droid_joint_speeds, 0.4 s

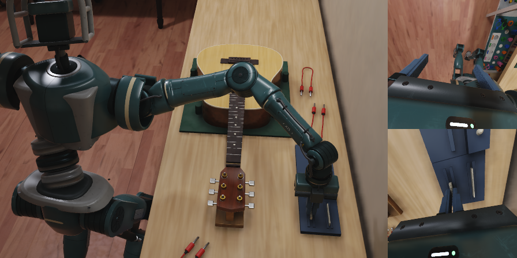R joints 149 66 68 62 -126 -71 -137, -64 -759 40, 0 0 -100, 16 -99 0, 5. L joints -3 133 40 103 -38 105 -142, 308 281 344, 0 0 -100, 0 -100 0, 110. Torso joints 263. Base. Camera -1027 -720 1119, 73 23 -65, 28 -96 -2

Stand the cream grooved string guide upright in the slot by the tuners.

[-0.14, -0.55, -0.02, 0.73, 0.01, -0.02, 0.18, 1.00, 0.00, 0.00, 0.00, 0.00, 0.00, 0.00, 0.00, 0.00, 0.000, 0.000, 0.000, 0.000]
